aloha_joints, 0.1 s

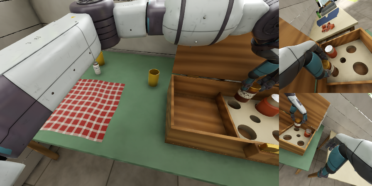R joints 135 116 -67 124 97 -82 12, 418 -595 280, 0 0 -100, 100 -4 0, 100, tips 21 -2 154, 30 118 154, 6 118 154. L joints 131 9 -87 92 85 -58 19, 680 -299 154, -1 0 -100, -38 92 0, 39, tips 21 -24 153, 30 -83 154, 6 -84 154. Torso joints 293. Base. Camera 251 24 443, 66 21 -72, 30 -95 0
[2.287, 0.156, -1.523, 1.609, 1.478, -1.012, 0.331, 0.32, 0.021, -0.024, 0.153, 0.030, -0.083, 0.154, 0.006, -0.084, 0.154, 2.361, 2.019, -1.167, 2.172, 1.697, -1.439, 0.214, 0.84, 0.021, -0.002, 0.154, 0.030, 0.118, 0.154, 0.006, 0.118, 0.154, 0.293, 0.000, 0.000, 0.000]

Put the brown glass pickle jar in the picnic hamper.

[2.276, 0.159, -1.528, 1.616, 1.465, -1.006, 0.335, 0.20, 0.023, -0.050, 0.147, 0.030, -0.068, 0.150, 0.006, -0.074, 0.152, 2.361, 2.019, -1.167, 2.172, 1.696, -1.439, 0.214, 0.84, 0.021, -0.003, 0.154, 0.030, 0.118, 0.154, 0.006, 0.118, 0.154, 0.293, 0.000, 0.000, 0.000]
